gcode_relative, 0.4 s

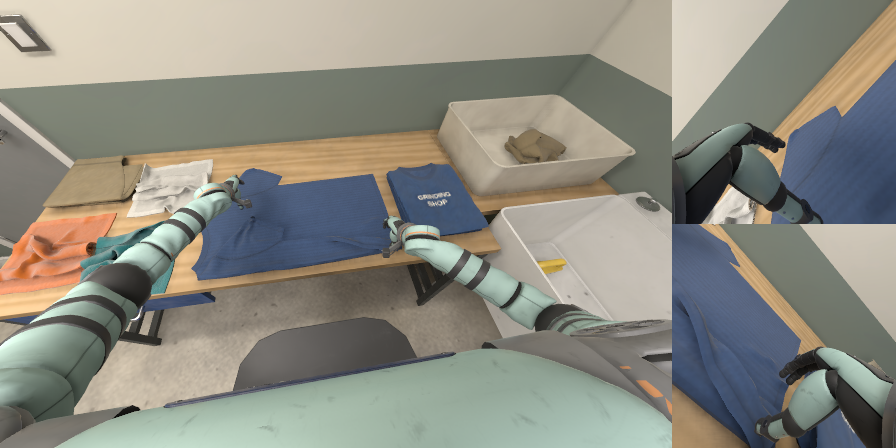R 423 -240 862, 13 0 -99, 99 0 13, 55, tips 13 6 105, 18 73 106, 3 73 106. L 657 241 880, 29 0 -96, -96 1 -29, 81, tips 13 11 103, 18 -85 105, 3 -90 106. Base. Head -9 54. Camera 77 -12 1485, 55 -9 -83, -15 -99 0

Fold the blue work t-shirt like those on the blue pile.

T1 G91 G1 X-1.4 Y15.7 Z-6.0 A0.0 B-8.8 C0.0 S67.2
T1 M100 (thumb) -0.1 -6.0 0.1
T1 M100 (index) 0.1 5.2 0.1
T1 M100 (middle) -0.1 5.1 0.1
T2 G91 G1 X-11.4 Y2.6 Z12.5 A-0.3 B3.2 C0.2 S80.6
